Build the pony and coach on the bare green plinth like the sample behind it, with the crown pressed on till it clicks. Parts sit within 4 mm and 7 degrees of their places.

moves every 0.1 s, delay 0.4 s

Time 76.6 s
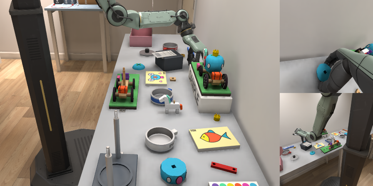C530 R578634567500600500563500422063t519514649i531596650m508596650r487548580e473567564

R500486500r500500496
R497475500499497498500t500507500
R492467500497492495500r500500497
R488463499495489493500r500501497
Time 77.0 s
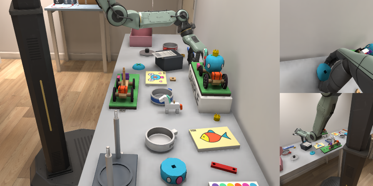C530 R578634567500600500563500422060t520517648i531597650m508595650r487548577e473567564

R487462499495485490500
R486462499495481488500r500501497
R484462498495479486500
R483459497496477484500r500501498
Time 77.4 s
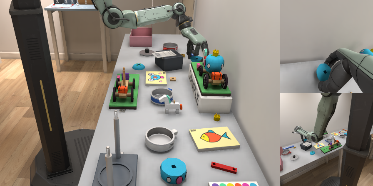C530 R576622567505600498569495428060t520516649i530596650m508594650r487548573e468570563

R482457496498477483500
R482455496499477483500r500502498
R484460496500481485500
R487469497501487489500
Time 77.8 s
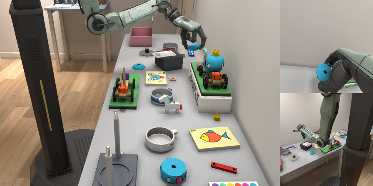C530 R570605566525597495584475451060t520516649i530596650m508594650r487550569e450576558

R492486498501493494500
R496503499
R498509500
R500504500500500500500
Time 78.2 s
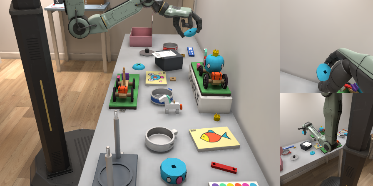C530 R564587565547588505587455478060t520516649i530596650m508594650r487552567e431579552

R500500500
hold
hold
B499500502
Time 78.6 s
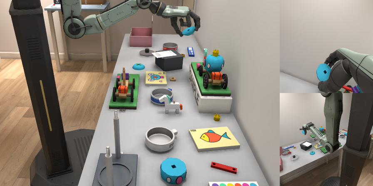C530 R562587565550587507586452481060t520516649i530596650m508594650r487552567e426579551

B498500507
B496500513
B493500520
B491500527
B489500533
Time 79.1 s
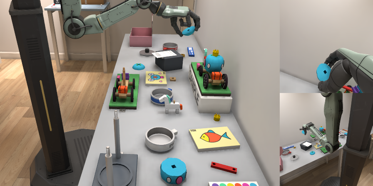C530 R562587566549587507586452482060t520516649i530596650m508594650r487552567e426579551

B487500539
R500500501 B485499544
B484499549
B482499553
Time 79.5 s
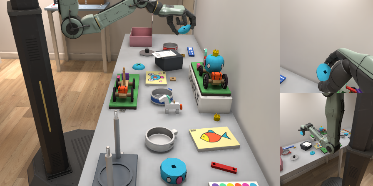C530 R557587575549587511587452488060t520516649i530596650m508594650r487552567e423579551

B480499557
B479499561
R499499500t499508499i500496499 B479499563
B478499565
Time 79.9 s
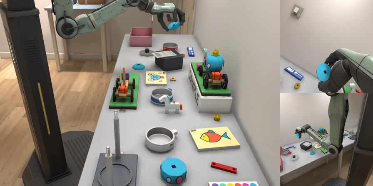C530 R547587590547587516588452498060t520516649i530596650m508594650r487552567e416579550

B478498567
B477498568
B477498566
B477498565
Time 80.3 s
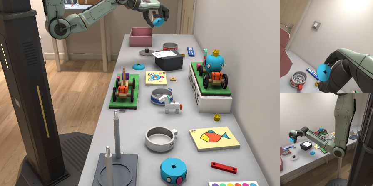C530 R525586613543587526586452517059t519516649i531596650m508594650r487552567e407579547

B478498565
B479498563
B479498561
B480499557
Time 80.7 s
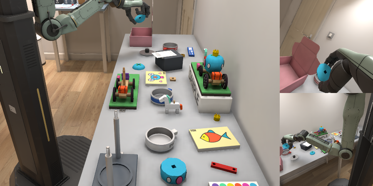C530 R502587629537587533582452532059t519516648i531596650m508594650r487552567e397579542

B482499553
B483499551
B485499546
B487499540
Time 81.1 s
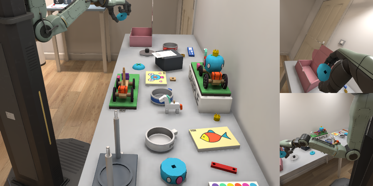C530 R472587643529587541573452549059t519516648i531596650m508594650r487552567e389579535

Rt501508499i500497500 B489499535
R501500500 B490499530
B492499523
B495499516
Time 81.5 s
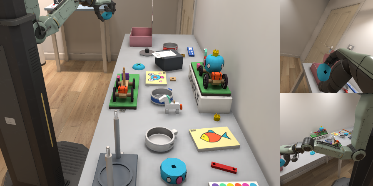C530 R450586648523587545565452560059t519516648i531596650m508594650r487552567e384579529

R501500500 B497499509
hold
R501501500 B496499496
B490499487
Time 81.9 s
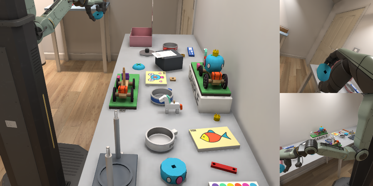C530 R437586649519587546559452565059t519517648i531596650m508594650r487552567e381579525

B484500477
R500498497 B479500466
R501498498 B473501459
R501499499 B468501451
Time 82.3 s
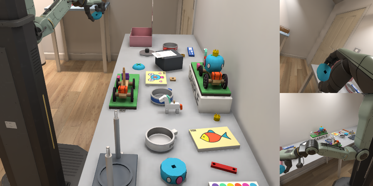C530 R437587648519587546559453565059t519517648i531596650m508594650r487552567e381579523

B464502444
B460502439
Rt502508500 B457503435
R500499499 B455503433
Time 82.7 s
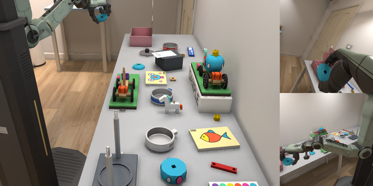C530 R448587631523587544565452559059t519517648i531596650m508594650r487552567e381579514

B453504431
B452504430
B452504432
B453504435
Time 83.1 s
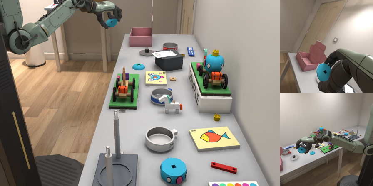C530 R466587600530587540574452547059t520517648i531596650m508594650r487552567e379579497

B455504437
B457504441
Rt499508499 B459503446
B463503452
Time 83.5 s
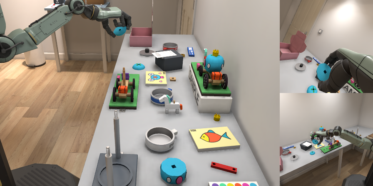C530 R478586559538587533582452531059t521517649i531596650m508594650r487552567e372579477

R499500501 B468503457
B472502464
B478502473
B484502479
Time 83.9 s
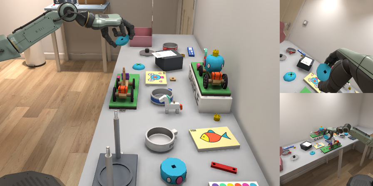C530 R482586522543587525587452515059t520517648i531596650m508594650r487552567e362579460

B489501486
R500501502
hold
hold
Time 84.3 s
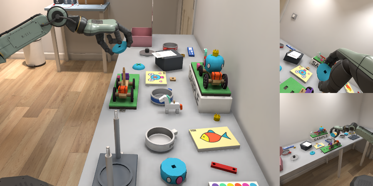C530 R481586501546586521588452506059t520517648i531596650m508594650r487552567e354579450

hold
hold
hold
hold
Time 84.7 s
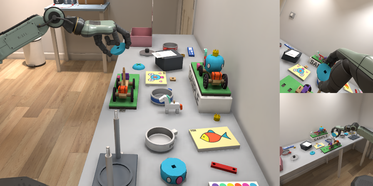C530 R480587497546586520588452505059t520517648i531596650m508594650r487552567e352579448

hold
R504503497498498504500
R508507494496495509500
R511509492492492515500
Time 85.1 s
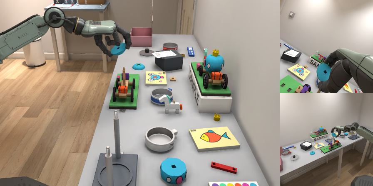C530 R480587497546587520588452504059t520517648i531596650m508594650r487552567e352579448

R513511492489489521500
R512512493487487522500
R510513495487488520500
R506513497490491515500
